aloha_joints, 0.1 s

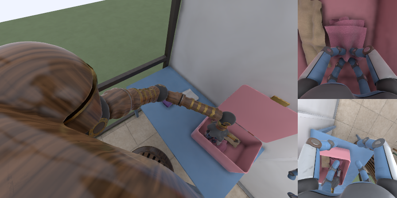R joints 102 103 -110 126 -91 67 67, 398 -580 1069, 0 0 -100, -71 71 0, 90, tips 0 -55 179, 54 0 179, 0 54 179, -54 0 179. L joints 1 51 -86 82 56 -76 111, 519 -258 832, -5 -21 -98, -85 -51 16, 20, tips 0 22 179, 20 0 177, -2 -18 175, -15 -2 175. Torso joints 460. Base. Head 35 58. Camera 92 34 1686, 43 31 -85, 57 -82 0
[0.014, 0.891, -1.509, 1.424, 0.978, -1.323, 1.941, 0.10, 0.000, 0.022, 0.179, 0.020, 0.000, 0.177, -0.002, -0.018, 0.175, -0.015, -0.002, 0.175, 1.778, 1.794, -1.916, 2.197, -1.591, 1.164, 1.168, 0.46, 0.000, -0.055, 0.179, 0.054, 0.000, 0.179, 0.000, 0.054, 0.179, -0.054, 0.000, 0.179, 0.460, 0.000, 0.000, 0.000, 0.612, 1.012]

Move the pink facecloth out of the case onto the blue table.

[0.018, 0.895, -1.505, 1.436, 0.985, -1.324, 1.945, 0.03, 0.000, 0.006, 0.170, 0.000, 0.000, 0.166, 0.000, -0.003, 0.166, -0.001, 0.000, 0.166, 1.778, 1.793, -1.917, 2.197, -1.593, 1.163, 1.168, 0.46, 0.000, -0.055, 0.179, 0.055, 0.000, 0.179, 0.000, 0.055, 0.179, -0.055, 0.000, 0.179, 0.461, 0.000, 0.000, 0.000, 0.611, 1.012]
